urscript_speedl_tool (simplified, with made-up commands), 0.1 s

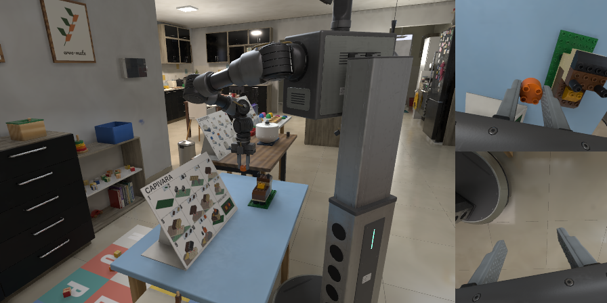R 652 478 1338, 0 100 0, 22 0 98, 74. L 64 462 1212, 0 100 1, 92 0 -39, 30. Base. Camera 619, -1 30 95, 100 3 0

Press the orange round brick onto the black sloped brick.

right: speedl(in_tool([0.000, 0.000, 0.000, 0.00, 0.00, 0.00]), a=5)
right: rq_move(83)
left: speedl(in_tool([0.073, 0.219, -0.036, 0.00, 0.00, 0.00]), a=5)
left: rq_move(255)
set_base([0.000, 0.000, 0.00])
